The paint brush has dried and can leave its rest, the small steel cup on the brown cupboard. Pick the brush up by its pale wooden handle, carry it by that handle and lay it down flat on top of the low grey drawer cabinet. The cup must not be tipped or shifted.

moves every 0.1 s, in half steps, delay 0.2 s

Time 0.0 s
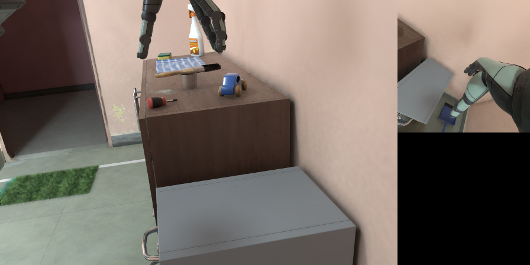C521 R492514384500600500599500514096t515488623i521606624m504606625r487607622e444476377

hold
R498500514500496500500t500503501i500497501m500496500r500496500
R495502536500492500500t500507501i500493501m500493500r500493500
R491504568500484500500t500510501i500490501m500490500r500490500
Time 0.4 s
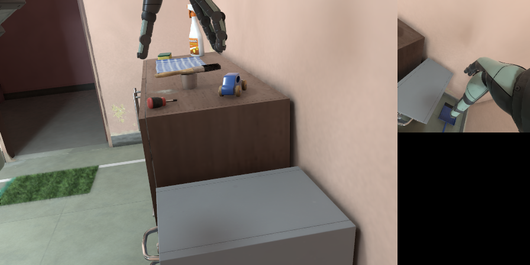C521 R492514384500600500599500514096t515488623i521606624m504606625r487606622e444476377

R487506594502476502500t500511500i500490500m500490500r500490500
R482506620502468502500t500510500i500491500m500489500r500490500
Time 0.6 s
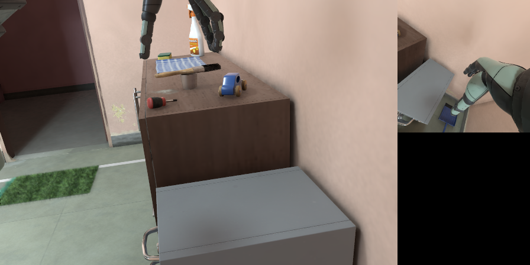C521 R492514387500600500599500517092t515493624i521600626m504601625r487601622e443476379

R478508638502460502500t500510500i500490500m500489500r500490500
R476508652502456502500i500490500m500489500r500490500
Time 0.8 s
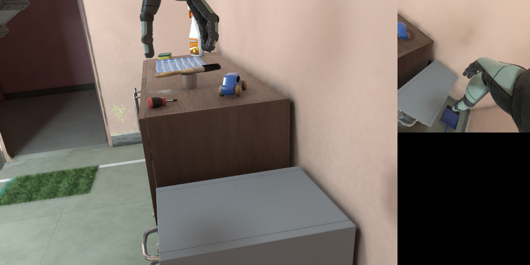C521 R490515395500600500597500524078t515500624i521593626m504594625r488594622e443476383

R476508656502452502500t500506500i500496500m500495500r500495500
R476508658504450502500t500504500i500496500m500495500r500495500
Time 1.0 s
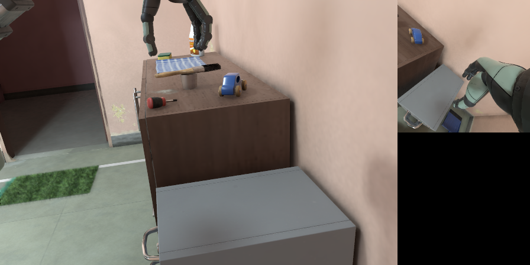C521 R488516407499600500594501534066t515506624i521586626m504587625r488588622e443477389

R477510660504448504500t500504500i500497500
R477510660504448504500i500498500m500499500
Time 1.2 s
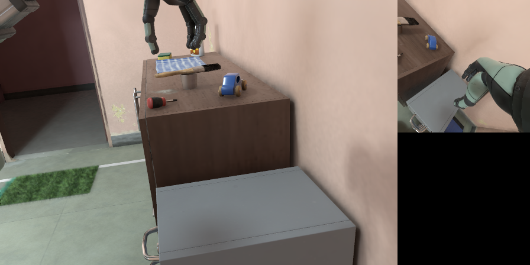C521 R486516420499600500588501547059t515509624i521583626m504583625r488584622e443477397

R477510660504446504500t500511499i500494499m500497499
R475508660504446502500t499500500i500499500m500499500
